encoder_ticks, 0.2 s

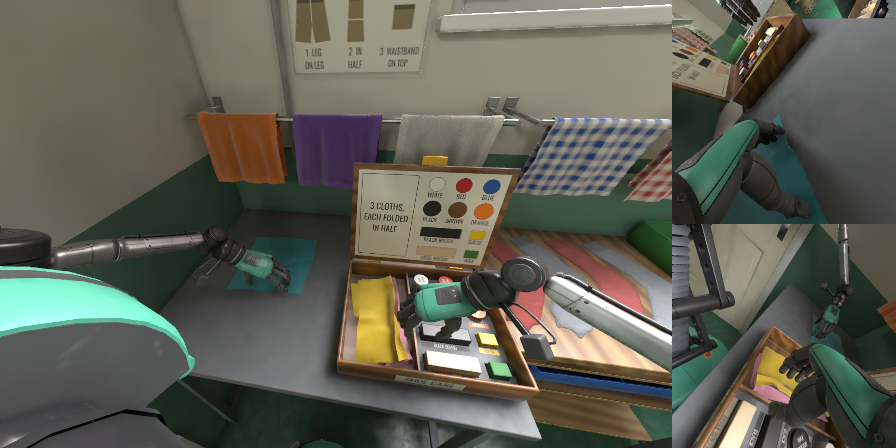R joints 64 41 -76 104 96 -64 -53, 380 -20 125, 0 1 -100, -28 96 1, 44, tips 15 17 125, 21 77 125, 4 77 125, -13 77 122, -27 79 109. L joints 37 80 -68 81 136 -46 -109, 397 434 12, 17 3 -98, -29 96 -2, 96, tips 17 12 122, 25 -108 123, 3 -105 126, -13 -107 122, -28 -102 103. Torso joints 324. Base. Head 26 35. Camera 102 38 593, 70 36 -62, 44 -90 -2
2773,2511,1180,3228,3142,1318,1446,44,15,17,125,21,77,125,4,77,125,-13,77,122,-27,79,109,2473,2962,1273,2972,3593,1522,809,96,17,12,122,25,-108,123,3,-105,126,-13,-107,122,-28,-102,103,324,0,0,2048,2342,2451

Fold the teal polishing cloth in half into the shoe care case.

2774,2509,1180,3227,3142,1317,1447,44,15,17,125,21,77,125,4,77,125,-13,77,122,-27,79,109,2469,2955,1266,2968,3589,1519,809,96,21,9,123,23,-106,125,6,-107,126,-13,-107,122,-28,-104,102,324,0,0,2048,2342,2451
